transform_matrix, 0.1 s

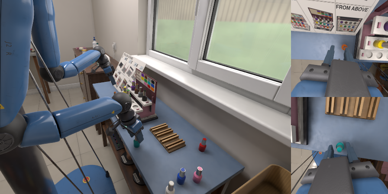R 334 -136 57, 33 11 -94, 31 -95 0, 42. L 385 365 133, 34 -3 -94, -11 -99 0, 34. Base. Camera 112 -607 535, 43 78 -46, 88 -47 3
right matrix: 0.892 0.313 0.327 0.334 0.294 -0.950 0.106 -0.136 0.344 0.001 -0.939 0.057; gripper: 0.042
left matrix: 0.934 -0.106 0.342 0.385 -0.101 -0.994 -0.033 0.365 0.343 -0.004 -0.939 0.133; gripper: 0.034
base: 0.000 0.000 0.000

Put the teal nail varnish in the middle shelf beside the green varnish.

right matrix: 0.891 0.313 0.329 0.334 0.294 -0.950 0.107 -0.136 0.346 0.001 -0.938 0.056; gripper: 0.002
